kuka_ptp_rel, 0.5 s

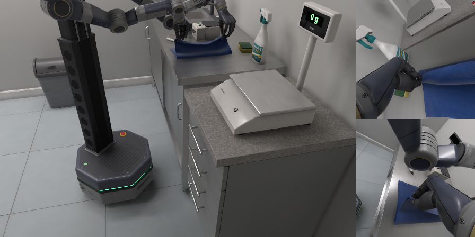R joints -74 69 48 44 -9 -86 -69, 305 349 999, 0 0 -100, -41 91 0, 1, tips 13 35 125, 17 51 125, 3 51 126, -12 47 122, -28 49 109. L joints 57 55 -16 60 48 -95 -59, 507 525 997, 0 0 -100, -90 43 0, 0, tips 15 -35 126, 25 -47 125, 4 -50 125, -12 -47 122, -27 -49 110. Torso joints 644. Camera 1133 -931 1558, -44 68 -59, 84 54 -1

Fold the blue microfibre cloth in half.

R: PTP_REL {A1 -1.12, A2 -1.39, A3 -0.37, A4 -5.91, A5 0.62, A6 7.47, A7 1.48}
R: GRIP(0.0)
L: PTP_REL {A1 3.05, A2 -2.43, A3 0.37, A4 -2.78, A5 -0.14, A6 1.86, A7 -6.15}
